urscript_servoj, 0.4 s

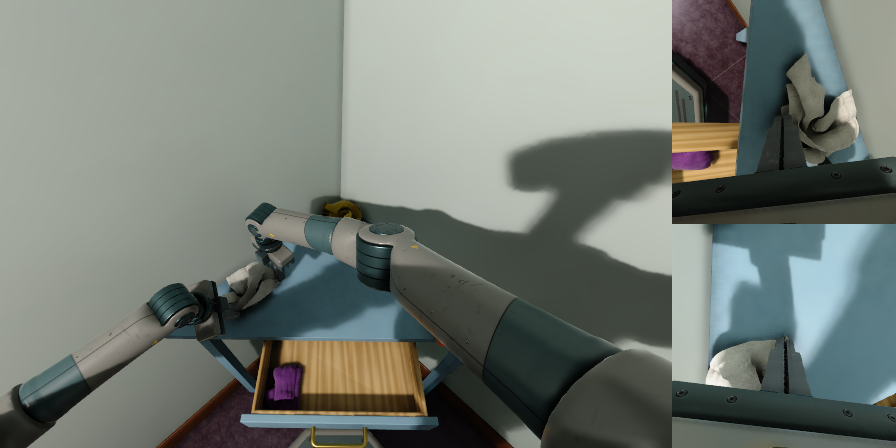R joints 60 -17 -92 40 -114 73 -77, 603 177 814, 0 0 -100, -68 -73 0, 2. L joints 5 47 -36 119 -150 71 -25, 477 288 827, 36 -12 -92, 89 34 30, 2. Torso joints 874. Base. Head 0 49. Camera 133 4 1597, 66 0 -75, 0 -100 0
servoj([1.0471, -0.2887, -1.6039, 0.6910, -1.9946, 1.2666, -1.3365]) # right
rq_move(250) # right
servoj([0.0919, 0.8133, -0.6214, 2.0729, -2.6263, 1.2454, -0.4429]) # left
rq_move(252) # left
set_torso([0.874])
set_base([0.000, 0.000, 0.0000])
set_head([-0.0002, 0.8480])

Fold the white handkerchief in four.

servoj([1.0734, -0.2268, -1.5849, 0.8210, -1.9769, 1.3113, -1.2615]) # right
rq_move(246) # right
servoj([0.0907, 0.8138, -0.6211, 2.0740, -2.6277, 1.2449, -0.4421]) # left
rq_move(255) # left
set_base([0.000, 0.000, 0.0001])
